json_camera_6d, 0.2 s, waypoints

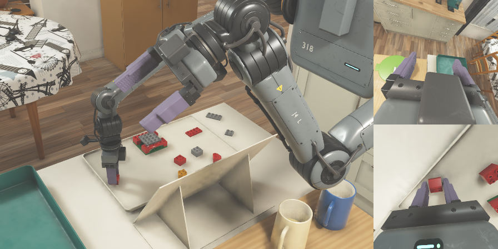R -248 173 1434, -3 83 56, 1 -56 83, 38. L -78 -35 664, -78 63 6, -47 -64 61, 94. Base. Camera 984, 3 -83 -56
{"right": {"position": [-0.248, 0.173, 1.434], "rotation": [-0.999, -0.031, -0.009, 0.010, -0.557, 0.830], "gripper": 0.038}, "left": {"position": [-0.078, -0.035, 0.664], "rotation": [-0.423, -0.444, -0.790, -0.466, -0.641, 0.610], "gripper": 0.094}, "base": [0.000, 0.000, 0.000]}

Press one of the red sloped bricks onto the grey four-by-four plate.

{"right": {"position": [-0.248, 0.173, 1.434], "rotation": [-0.999, -0.032, -0.009, 0.010, -0.557, 0.830], "gripper": 0.000}, "left": {"position": [-0.078, -0.035, 0.665], "rotation": [-0.423, -0.444, -0.790, -0.466, -0.641, 0.610], "gripper": 0.094}, "base": [0.001, 0.001, 0.000]}
